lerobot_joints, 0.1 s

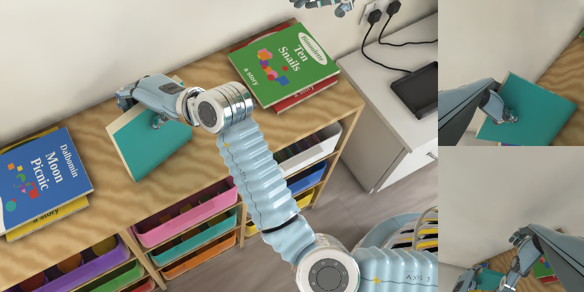R joints 34 115 21 134 -101 60 -18, 552 -190 1083, 56 80 -20, 69 -59 -42, 108, tips 16 23 126, 25 155 127, 7 155 127, -11 156 122, -28 156 103. L joints 98 38 -42 67 49 -69 1, 812 45 929, 22 32 -92, -83 55 -1, 17, tips 16 -74 126, 25 -107 126, 7 -107 127, -11 -107 122, -27 -107 106. Torso joints 182. Camera 537 438 1685, 15 -43 -89, -96 -29 -2
{"right_j1.pos": 33.6, "right_j2.pos": 115.1, "right_j3.pos": 20.7, "right_j4.pos": 133.8, "right_j5.pos": -101.4, "right_j6.pos": 59.6, "right_j7.pos": -17.6, "right_grip.pos": 100, "right_thumb_x.pos": 16.1, "right_thumb_y.pos": 22.8, "right_thumb_z.pos": 126.3, "right_index_x.pos": 24.9, "right_index_y.pos": 155.3, "right_index_z.pos": 127.3, "right_middle_x.pos": 6.5, "right_middle_y.pos": 155.1, "right_middle_z.pos": 127.3, "right_ring_x.pos": -11.4, "right_ring_y.pos": 155.8, "right_ring_z.pos": 122.5, "right_little_x.pos": -28.0, "right_little_y.pos": 155.9, "right_little_z.pos": 103.0, "left_j1.pos": 98.1, "left_j2.pos": 38.3, "left_j3.pos": -42.2, "left_j4.pos": 67.3, "left_j5.pos": 49.1, "left_j6.pos": -69.0, "left_j7.pos": 0.6, "left_grip.pos": 16, "left_thumb_x.pos": 16.5, "left_thumb_y.pos": -73.6, "left_thumb_z.pos": 125.6, "left_index_x.pos": 24.6, "left_index_y.pos": -107.1, "left_index_z.pos": 126.5, "left_middle_x.pos": 6.8, "left_middle_y.pos": -107.2, "left_middle_z.pos": 126.8, "left_ring_x.pos": -11.1, "left_ring_y.pos": -106.6, "left_ring_z.pos": 122.2, "left_little_x.pos": -27.0, "left_little_y.pos": -107.0, "left_little_z.pos": 106.1, "t1.pos": 182.4}

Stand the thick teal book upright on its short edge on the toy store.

{"right_j1.pos": 33.6, "right_j2.pos": 115.2, "right_j3.pos": 20.7, "right_j4.pos": 133.7, "right_j5.pos": -101.3, "right_j6.pos": 59.6, "right_j7.pos": -17.6, "right_grip.pos": 100, "right_thumb_x.pos": 16.1, "right_thumb_y.pos": 22.8, "right_thumb_z.pos": 126.3, "right_index_x.pos": 24.9, "right_index_y.pos": 155.3, "right_index_z.pos": 127.3, "right_middle_x.pos": 6.6, "right_middle_y.pos": 155.1, "right_middle_z.pos": 127.3, "right_ring_x.pos": -11.4, "right_ring_y.pos": 155.8, "right_ring_z.pos": 122.5, "right_little_x.pos": -28.0, "right_little_y.pos": 155.9, "right_little_z.pos": 103.0, "left_j1.pos": 98.1, "left_j2.pos": 38.2, "left_j3.pos": -42.2, "left_j4.pos": 67.1, "left_j5.pos": 49.3, "left_j6.pos": -69.2, "left_j7.pos": 0.5, "left_grip.pos": 19, "left_thumb_x.pos": 16.5, "left_thumb_y.pos": -71.6, "left_thumb_z.pos": 126.7, "left_index_x.pos": 23.6, "left_index_y.pos": -111.1, "left_index_z.pos": 126.5, "left_middle_x.pos": 6.8, "left_middle_y.pos": -111.2, "left_middle_z.pos": 126.8, "left_ring_x.pos": -11.1, "left_ring_y.pos": -110.6, "left_ring_z.pos": 122.2, "left_little_x.pos": -27.0, "left_little_y.pos": -111.0, "left_little_z.pos": 106.1, "t1.pos": 182.2}
